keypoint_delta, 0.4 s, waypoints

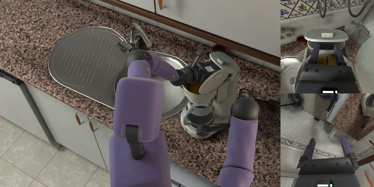R 160 982 537, 0 100 0, -8 0 100, 68. L 161 1271 1064, 82 31 48, 48 8 -87, 40. Camera 1625, -8 80 60, 99 10 0

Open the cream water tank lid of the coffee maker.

R500500500 L521479514506525459511484506
